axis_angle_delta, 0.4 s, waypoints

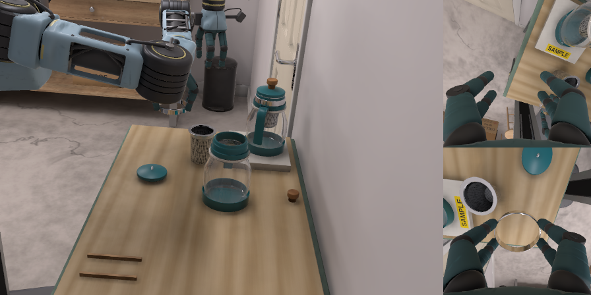R 409 -6 997, 1 0 -100, -99 16 -1, 62, tips 19 -38 131, 19 40 131, -19 41 131, -19 -40 131. L 531 120 1073, 0 0 -100, 6 -100 0, 72, tips 19 44 131, 19 -44 131, -19 -44 131, -19 44 131. Base. Camera 198 -1146 1474, 26 85 -46, 96 -25 7

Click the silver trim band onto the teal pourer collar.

right position: 3.5 -10.8 6.2; rotation: -0.19 0.07 -0.98 2.5; gripper: 4.7; thumb: -0.1 1.0 -0.1; index: 0.0 -1.8 -0.2; middle: 0.0 -1.7 -0.2; ring: 0.0 1.5 -0.2
left position: 0.0 0.0 0.0; gripper: 7.2; index: 0.0 0.0 0.0; middle: 0.0 0.0 0.0; ring: 0.0 0.0 0.0
base: 0.0 0.0 0.0
